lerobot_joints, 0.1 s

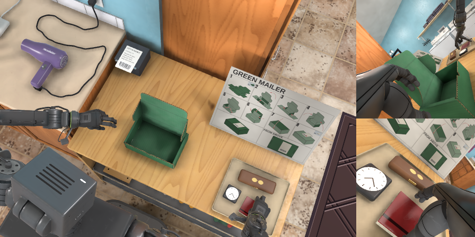R joints 9 80 -63 95 -5 -19 97, 364 -470 805, 0 0 -100, 99 -15 0, 81, tips 12 -10 104, 20 88 105, 5 89 106, -8 34 55, -17 33 50. L joints 48 71 -95 112 32 17 20, 402 156 935, 28 -49 -82, -41 72 -57, 46, tips 12 -10 105, 20 -68 105, 6 -69 106, -8 -34 55, -18 -33 50. Torso joints 831. Base. Camera 86 -252 2230, 33 13 -94, 41 -91 2
{"right_j1.pos": 8.6, "right_j2.pos": 80.4, "right_j3.pos": -62.9, "right_j4.pos": 95.3, "right_j5.pos": -4.7, "right_j6.pos": -19.1, "right_j7.pos": 97.4, "right_grip.pos": 100, "right_thumb_x.pos": 12.3, "right_thumb_y.pos": -9.6, "right_thumb_z.pos": 103.5, "right_index_x.pos": 20.2, "right_index_y.pos": 88.5, "right_index_z.pos": 104.6, "right_middle_x.pos": 5.3, "right_middle_y.pos": 88.8, "right_middle_z.pos": 105.7, "right_ring_x.pos": -8.0, "right_ring_y.pos": 34.2, "right_ring_z.pos": 55.4, "right_little_x.pos": -17.5, "right_little_y.pos": 32.8, "right_little_z.pos": 49.9, "left_j1.pos": 47.7, "left_j2.pos": 70.7, "left_j3.pos": -95.1, "left_j4.pos": 112.2, "left_j5.pos": 32.2, "left_j6.pos": 17.2, "left_j7.pos": 19.8, "left_grip.pos": 58, "left_thumb_x.pos": 12.3, "left_thumb_y.pos": -9.6, "left_thumb_z.pos": 104.9, "left_index_x.pos": 20.3, "left_index_y.pos": -68.3, "left_index_z.pos": 105.0, "left_middle_x.pos": 5.6, "left_middle_y.pos": -69.0, "left_middle_z.pos": 105.6, "left_ring_x.pos": -7.9, "left_ring_y.pos": -33.6, "left_ring_z.pos": 55.4, "left_little_x.pos": -17.6, "left_little_y.pos": -33.2, "left_little_z.pos": 50.1, "t1.pos": 831.4, "forward.pos": 0.0, "left.pos": 0.0, "turn_left.pos": 0.0}

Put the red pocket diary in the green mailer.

{"right_j1.pos": 12.1, "right_j2.pos": 79.2, "right_j3.pos": -67.4, "right_j4.pos": 93.7, "right_j5.pos": -8.1, "right_j6.pos": -19.2, "right_j7.pos": 100.8, "right_grip.pos": 100, "right_thumb_x.pos": 12.4, "right_thumb_y.pos": -9.3, "right_thumb_z.pos": 103.9, "right_index_x.pos": 20.2, "right_index_y.pos": 88.5, "right_index_z.pos": 104.7, "right_middle_x.pos": 5.3, "right_middle_y.pos": 89.0, "right_middle_z.pos": 105.6, "right_ring_x.pos": -8.1, "right_ring_y.pos": 34.2, "right_ring_z.pos": 54.8, "right_little_x.pos": -17.2, "right_little_y.pos": 32.8, "right_little_z.pos": 49.9, "left_j1.pos": 47.9, "left_j2.pos": 70.8, "left_j3.pos": -95.2, "left_j4.pos": 112.4, "left_j5.pos": 32.1, "left_j6.pos": 17.0, "left_j7.pos": 19.9, "left_grip.pos": 58, "left_thumb_x.pos": 12.4, "left_thumb_y.pos": -9.7, "left_thumb_z.pos": 104.9, "left_index_x.pos": 20.3, "left_index_y.pos": -68.2, "left_index_z.pos": 105.5, "left_middle_x.pos": 5.7, "left_middle_y.pos": -69.8, "left_middle_z.pos": 105.2, "left_ring_x.pos": -7.9, "left_ring_y.pos": -33.6, "left_ring_z.pos": 55.4, "left_little_x.pos": -17.4, "left_little_y.pos": -33.2, "left_little_z.pos": 50.1, "t1.pos": 830.0, "forward.pos": 0.0, "left.pos": 0.0, "turn_left.pos": 0.0}
